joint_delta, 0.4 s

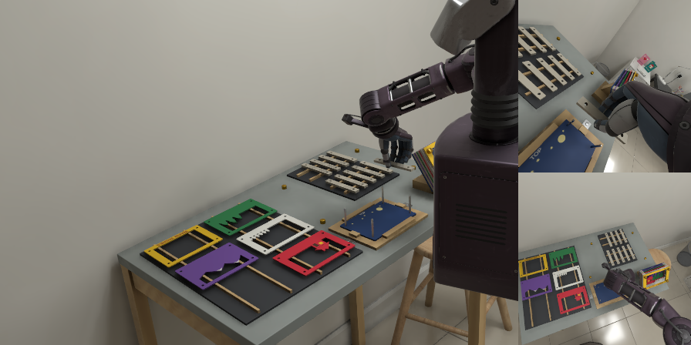R joints 117 75 -141 91 62 -81 123, 412 -534 135, 5 -1 -100, -17 -99 0, 12, tips 12 27 104, 17 51 105, 3 51 105, -10 50 102, -24 47 92. Torso joints 679. Base. Camera -144 875 834, 51 -75 -42, -85 -51 -11

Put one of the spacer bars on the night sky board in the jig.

R501501500501500499500488t500510497i500494498m500497499r500498499l500500500 B493511500
